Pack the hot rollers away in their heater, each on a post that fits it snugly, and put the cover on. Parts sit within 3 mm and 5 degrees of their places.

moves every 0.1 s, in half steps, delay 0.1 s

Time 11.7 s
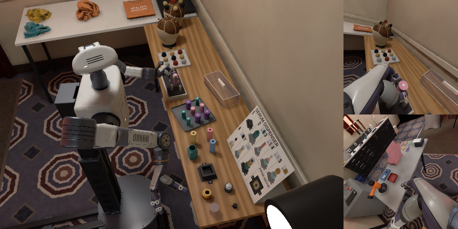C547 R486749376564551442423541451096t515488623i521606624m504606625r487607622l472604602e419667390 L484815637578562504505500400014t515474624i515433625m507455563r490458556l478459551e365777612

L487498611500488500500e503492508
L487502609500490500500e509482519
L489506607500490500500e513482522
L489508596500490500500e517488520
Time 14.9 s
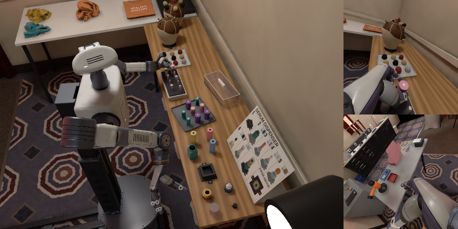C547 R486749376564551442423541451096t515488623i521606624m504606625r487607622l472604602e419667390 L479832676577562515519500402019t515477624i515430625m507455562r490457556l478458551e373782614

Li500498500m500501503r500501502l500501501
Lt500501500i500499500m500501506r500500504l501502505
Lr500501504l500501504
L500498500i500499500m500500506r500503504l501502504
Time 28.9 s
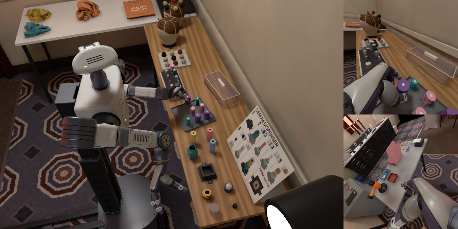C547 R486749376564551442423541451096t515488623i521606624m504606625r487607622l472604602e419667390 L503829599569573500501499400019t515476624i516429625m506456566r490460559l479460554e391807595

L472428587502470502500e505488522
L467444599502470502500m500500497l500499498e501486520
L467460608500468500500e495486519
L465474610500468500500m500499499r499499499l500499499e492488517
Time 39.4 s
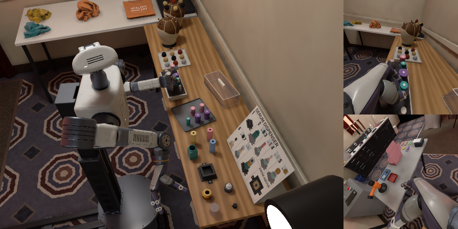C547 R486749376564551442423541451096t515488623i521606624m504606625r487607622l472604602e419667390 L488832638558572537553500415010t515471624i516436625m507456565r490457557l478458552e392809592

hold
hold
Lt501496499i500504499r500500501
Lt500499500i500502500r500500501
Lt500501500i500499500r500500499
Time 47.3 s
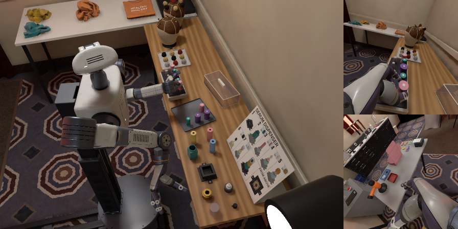C547 R486749376564551442423541451096t515488623i521606624m504606625r487607622l472604602e419667390 L492829625559568544560500420014t515474624i515434625m507455563r490457555l478458551e398814582

L500522500
L500512500
hold
hold
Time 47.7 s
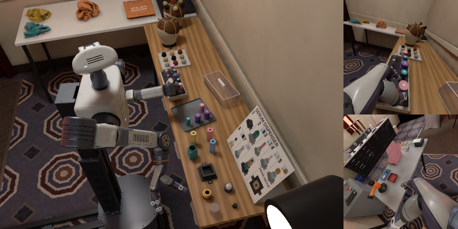C547 R486749376564551442423541451096t515488623i521606624m504606625r487607622l472604602e419667390 L492832625559568544560500420014t515474624i515434625m507455563r490457555l478458551e398814581

Lt500490497i502510497
L500500500t500497499i501504499
Lt500501500i500499500
Lt500503500i499497500
Lt500505500i500495500
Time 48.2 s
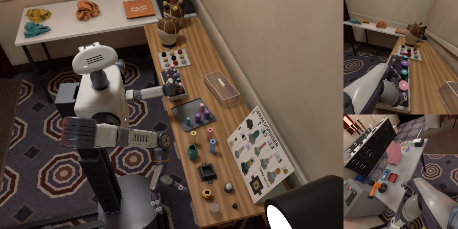C547 R486749376564551442423541451096t515488623i521606624m504606625r487607622l472604602e419667390 L492832625559568544560500420017t515476624i515433625m507455563r490457555l478458551e397814581

Lt500505500i500493500m500501505r500502504l501502502
Lt500502500i500496500m500502507l501503503
Lm500502507r500502507l500502505
Lm500500506r500500504
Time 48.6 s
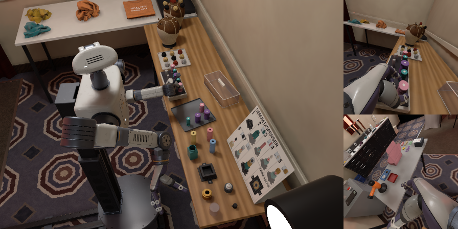C547 R486749376564551442423541451096t515488623i521606624m504606625r487607622l472604602e419667390 L492832625559568544560500420023t515480624i515427625m507456568r490459559l479461554e397814581

L500498500m500500505r500500502l500500502
L500494500500502500500m500500502r500500502l501500502
L500478500500508500500m500500502
L501462496500516498500r500500502e483488525
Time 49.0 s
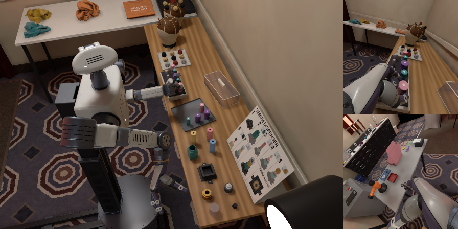C547 R486749376564551442423541451096t515488623i521606624m504606625r487607622l472604602e419667390 L492831625559568543559500419023t515480624i515427625m507457573r490459563l479461557e397814582

L510460470500522498500r500500502l500500502e485490520
L524470440502528498500t500506500i500495500e491496509
L536486410502532498500e499502494
L542498397502536498500r500501501e501504490
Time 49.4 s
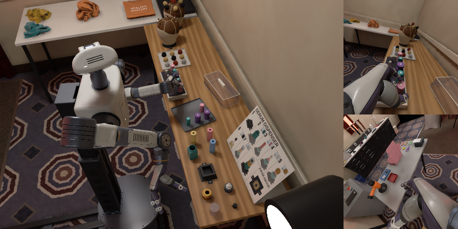C547 R485749376564551442423541451096t515488623i521606624m504606625r487607622l472604602e419667390 L495825617566567534545500411027t515482624i515424625m507457574r490459565l478461559e395813584

L545508391499540496500i500498500e503504490
L545512391499540496500e505504493
L545514391499542496500e509502495
L546516393499542496500e514502496
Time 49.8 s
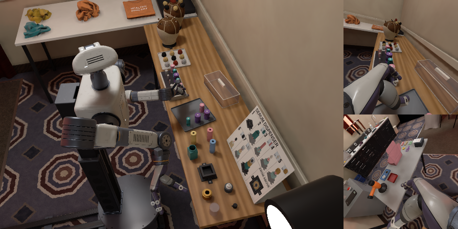C547 R486749376564551442423541451096t515488623i521606624m504606625r487607622l472604602e419667390 L504826595574566515521500402031t515485624i515421625m507457574r490460566l478461559e396814582

L546520395499542496500e516504496
L544522399500540498500e520506495
L538522412500536498500e520504497
L532522427500532498500e515500504
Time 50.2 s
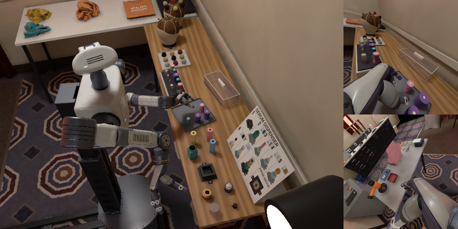C547 R486749376564551442423541451096t515488623i521606624m504606625r487607622l472604602e419667390 L514830574576564495493500400031t515485624i515421625m507457574r490460566l478461559e400815581

L521522449500526498500e508496511
L514518468500522498500
L506512487
hold
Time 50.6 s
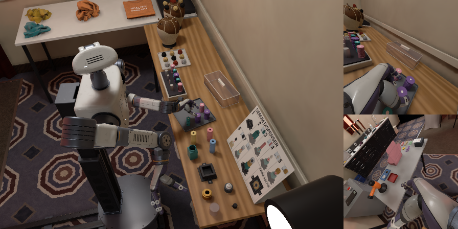C547 R486749376564551442423541451096t515488623i521606624m504606625r487607622l472604602e419667390 L518834564575563482477500403031t515485624i515421625m507457574r490460566l478461559e401814583

hold
hold
L500510502500500498500
L502522502
L502534502
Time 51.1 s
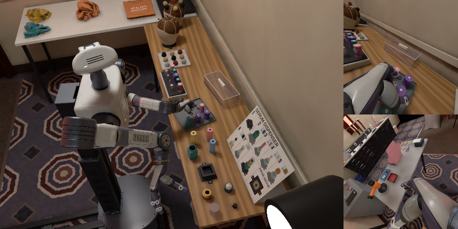C547 R486749376564551442423541451096t515488623i521606624m504606625r487607622l472604602e419667390 L518835564576563481476500403031t515485624i515421625m507457574r490460566l478461559e401814583

L502536500t500493500i500506500
L500534500t500498500i500502500
L500526500t500493499i501507499m500500499r500500499l500500499
L498514500t500496500i500506500m499500500r499500500l501500500
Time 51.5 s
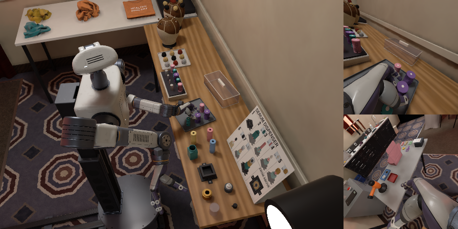C547 R486749376564551442423541451096t515488623i521606624m504606625r487607622l472604602e419667390 L518842564576563481476500403026t515482624i515425625m507457574r490460566l478461559e400815581

Li500505500r500499500
L500500500t500498501i500504501r500500501
Lt500499500i500503499
Lt500494499i501508498m500500498r500500498l500500499
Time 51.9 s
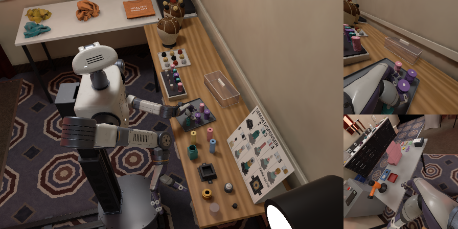C547 R486749376564551442423541451096t515488623i521606624m504606625r487607622l472604602e419667390 L518843564576562481476500403021t515479625i515429626m506457574r490460566l479461559e400815581

Lt501488497i502512497m501500497r500500497l500500497
Lt501486497i502512497m501500497r500500497
L500490500500498500500t501485497i501513497m500500497r500500497l501500497e505498505
L498470500500496500500t501486497i501514497m500500497r500500497
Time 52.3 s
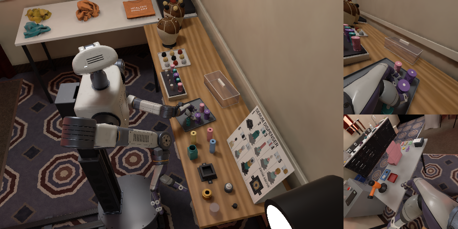C547 R486749376564551442423541451096t515488623i521606624m504606625r487607622l472604602e419667390 L518842564576563482476500403019t515477624i516431625m507457571r490460563l479461556e400815581

L493448511500492500500m500500497r500500497l501499498
L486432530500488500500m500500497r500500497l500499498
L475428554500484500500e487492522
L464434574500484500500m500500497r500499497l500500498e477484536
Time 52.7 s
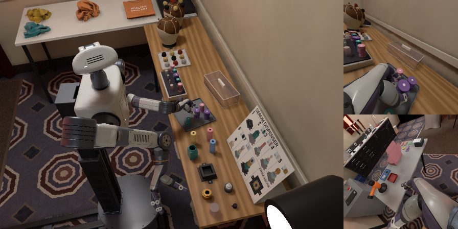C547 R486749376564551442423541451096t515488623i521606624m504606625r487607622l472604602e419667390 L516830570577563487484500401018t515477624i515431625m506457567r490460560l479460554e399814583

L458444587500482500500e468478543
L455452595500480500500e461474542
L453458597500480500500m500499498r500499498l500499499e461472538
L453464597500478500500e458472534
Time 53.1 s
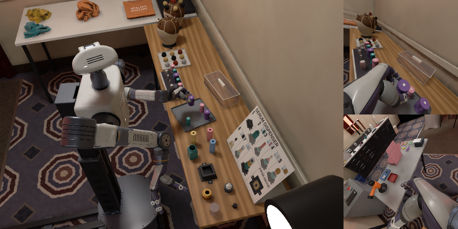C547 R486749376564551442423541451096t515488623i521606624m504606625r487607622l472604602e419667390 L507820588578563497496500400019t515477624i515431625m506456564r490459557l479460552e392809591

L452468602502476500500e458472532
L452474602502476500500m500499499r499499499l500499499e459472528
L452478602500476500500e459472524
L450478602500476500500e460472520
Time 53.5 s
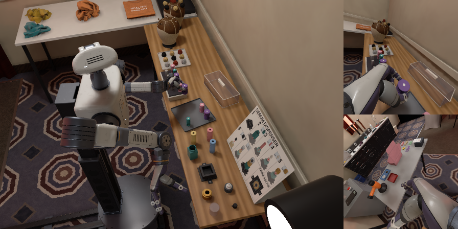C547 R486749376564551442423541451096t515488623i521606624m504606625r487607622l472604602e419667390 L497815609577563509512500401019t515477624i515431625m506455563r490458556l478459551e384803597

L450482602500476500500e464474515
L450486604500476502500e465476513
L452488604500476500500e471478508
L450490606502476500500e473478508
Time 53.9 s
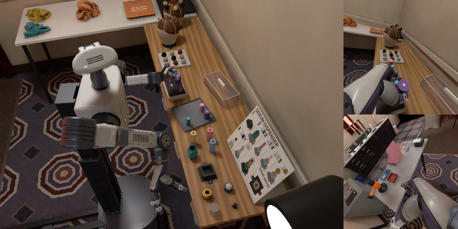C547 R486749376564551442423541451096t515488623i521606624m504606625r487607622l472604602e419667390 L487812629575563521528500404019t515477624i515431625m506455563r490458556l478458551e376798600

L450496606502476500500e475482506
L450498604500478500500e478484505
L452504604500480500500e482486504
L453510599500480502500e486488504
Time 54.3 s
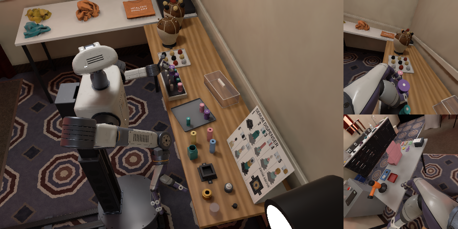C547 R486749376564551442423541451096t515488623i521606624m504606625r487607622l472604602e419667390 L476811650571563532541500409019t515477624i515431625m506455563r490458556l478458551e372794601

L458518589500482502500e492492503
L464524574500484500500e498498500
L475530552502486500500e503506495
L486530530502488500500e511512492
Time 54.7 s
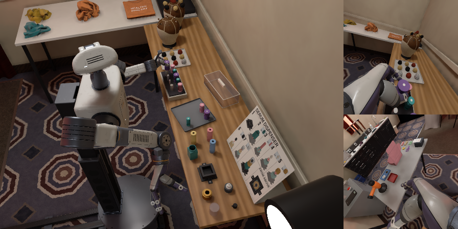C547 R486749376564551442423541451096t515488623i521606624m504606625r487607622l472604602e419667390 L469816666567563540551500414019t515477624i515431625m506455563r490458556l478458551e371794601

L495524511500490500500e511512492
L498512502
hold
hold
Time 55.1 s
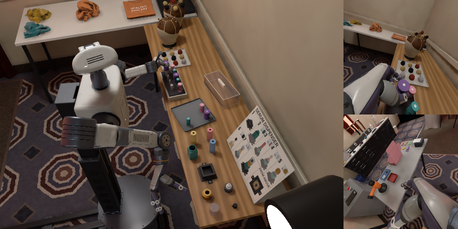C547 R486749376564551442423541451096t515488623i521606624m504606625r487607622l472604602e419667390 L468819668565563543555500416019t515477624i515431625m506455563r490458556l478458551e372795600

hold
L498504498
L497508496
L498516498
L500520498
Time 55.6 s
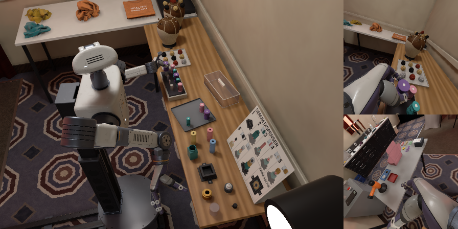C547 R486749376564551442423541451096t515488623i521606624m504606625r487607622l472604602e419667390 L468820667565563543555500416019t515477624i515431625m506455563r490458556l478458551e372796599

L500530500
L500538500e501508492
L500542500e503508492
L500540500e503510492
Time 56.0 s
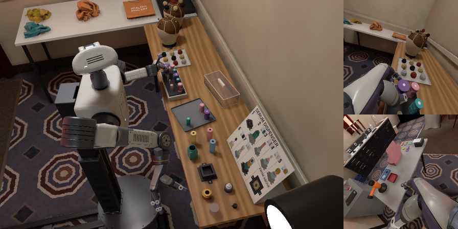C547 R486749376564551442423541451096t515488623i521606624m504606625r487607622l472604602e419667390 L468827667565563543555500416019t515477624i515431625m506455563r490458556l478458551e373797598

L500534500e505510489
L500524500e503506494
hold
L500504500
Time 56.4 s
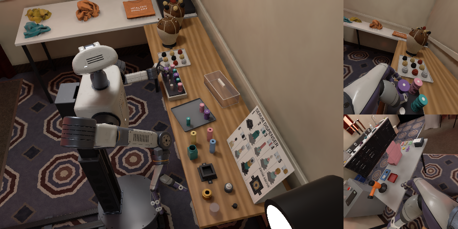C547 R486749376564551442423541451096t515488623i521606624m504606625r487607622l472604602e419667390 L468832667565563543555500416019t515477624i515431625m506455563r490458556l478458551e373799596

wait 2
Lt501493499i501507499
Lt499500500i500501500
Lt500502500i500498500
Lt500504500i500496500
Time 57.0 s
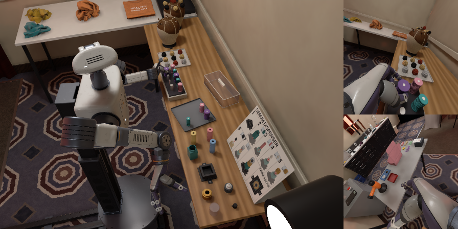C547 R486749376564551442423541451096t515488623i521606624m504606625r487607622l472604602e419667390 L468832667565563543555500416022t515479624i515429626m506455563r490458556l478458551e373799596

Lt500504500i500496500
Li500496500m500500501
Lm500501505r500502503l500501501
Lm500501506r500502506l501502505
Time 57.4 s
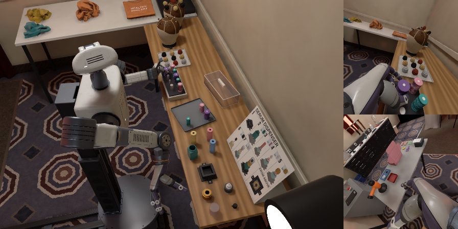C547 R486749376564551442423541451096t515488623i521606624m504606625r487607622l472604602e419667390 L468832667565563543555500416028t515482624i515425626m506455564r490458556l478459551e373799596

Lm500500506r500501505
L500498500m500500506r500500503l500501503
L500488498500502500500m500501505r500500502l501501503
L500470498500508500500m500501504r500500502
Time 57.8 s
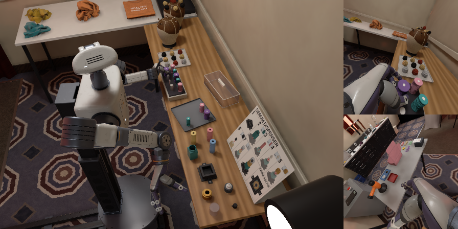C547 R486749376564551442423541451096t515488623i521606624m504606625r487607622l472604602e419667390 L468832667565563542555500416028t515483624i515424626m506456572r490460562l478461556e373799596

L512456484500512500500r500500502l501501502
L531450459500516500500r500500502l500500502e492484515
L547458433500518500500t500499500i500501500r500500502e504494512
L559470415500520500500r500500502e513502508
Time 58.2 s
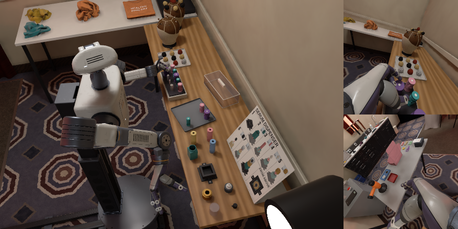C547 R486749376564551442423541451096t515488623i521606624m504606625r487607622l472604602e419667390 L473823660569563536546500411027t515483624i515424626m506457574r490460565l479462559e371796599

L568482406500522500500e523512503
L569492404500524500500e527514502
L569498404500526500500e529516502
L568502406500528500500e531516502
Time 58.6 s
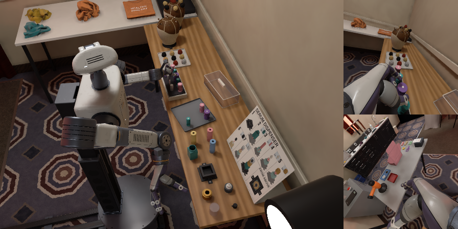C547 R486749376564551442423541451096t515488623i521606624m504606625r487607622l472604602e419667390 L486820641574563525532500405026t515482624i515425626m506457574r490460566l479461559e377798599

L569506404500528498500e535516501
L568510406500528498500
L569512404500530500500
L568514406500530500500e546520496
